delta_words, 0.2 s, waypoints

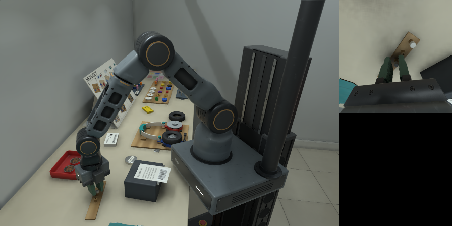R -236 595 616, 1 100 1, 72 -1 69, 18. Base. Camera 621, 1 44 90, 100 -3 0

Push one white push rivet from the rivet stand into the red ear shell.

R right 1 down 3 cw 1 B500500500
